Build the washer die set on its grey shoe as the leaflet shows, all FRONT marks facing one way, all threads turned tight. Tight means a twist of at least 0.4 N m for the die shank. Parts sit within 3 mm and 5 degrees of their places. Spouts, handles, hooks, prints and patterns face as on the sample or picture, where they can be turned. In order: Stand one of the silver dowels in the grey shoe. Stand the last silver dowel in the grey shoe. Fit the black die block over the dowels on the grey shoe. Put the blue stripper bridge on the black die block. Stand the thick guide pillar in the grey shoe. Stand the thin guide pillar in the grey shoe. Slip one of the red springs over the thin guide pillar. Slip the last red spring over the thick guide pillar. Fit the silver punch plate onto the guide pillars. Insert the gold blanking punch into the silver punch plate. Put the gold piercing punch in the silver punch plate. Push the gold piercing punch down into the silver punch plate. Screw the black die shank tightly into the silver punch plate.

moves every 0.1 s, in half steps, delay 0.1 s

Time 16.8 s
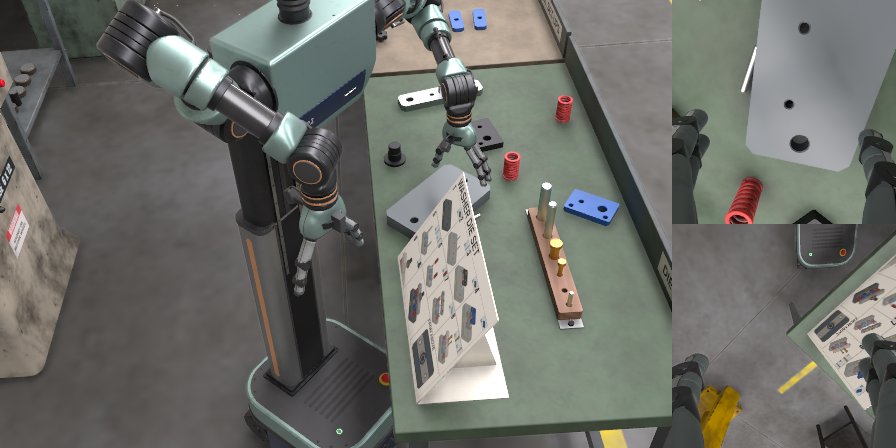C545 R481751481500600500564500576126t500425646i512574647m488574647e417653508 L559832629505600492421509561126t500575646i512427647m488427647e537755709

L526512472504510500500t500500499
L542512454504514502500t500499500
L555512437506516501500
L564514428506516501500
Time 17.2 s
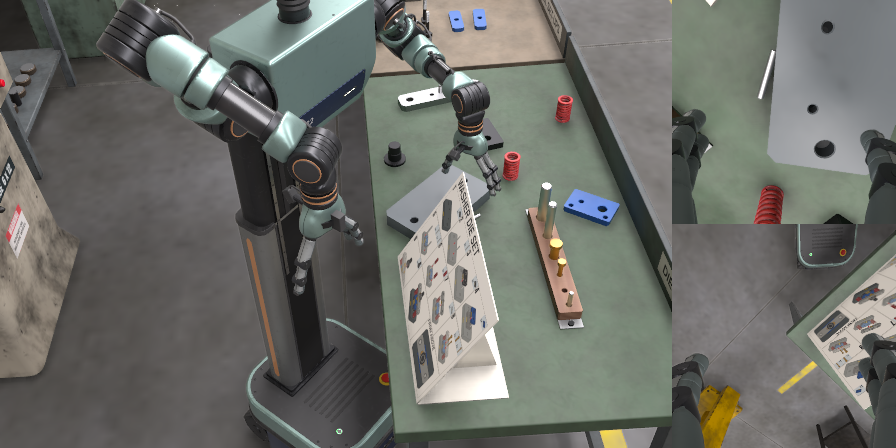C545 R481751481500600500564500576126t500425646i512574647m488574647e417653508 L566835622503600494426507567126t500576645i512426647m488426646e527774698

L569520422506518503500
L566530428506518503500
L553538441506516501500
L531540465504512500500
